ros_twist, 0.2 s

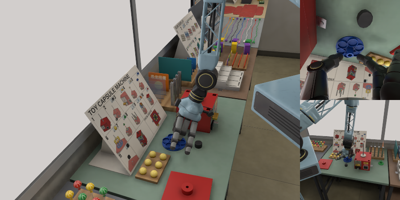R 506 315 57, 11 42 -90, -94 33 4, 40, tips 0 -33 176, 30 125 157, 0 31 178, -30 122 159. Camera -342 672 785, 82 -24 -52, -32 -94 -7

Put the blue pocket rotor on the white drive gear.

twist: {linear: {x: 0.008, y: 0.023, z: -0.051}, angular: {x: 0.00, y: 0.00, z: 0.00}}
gripper: {position: 0.037}
thumb: {thumb_x: 0.000, thumb_y: 0.017, thumb_z: 0.000}
index: {index_x: 0.000, index_y: 0.000, index_z: 0.000}
middle: {middle_x: 0.000, middle_y: -0.011, middle_z: -0.001}
ring: {ring_x: 0.000, ring_y: -0.006, ring_z: 0.002}
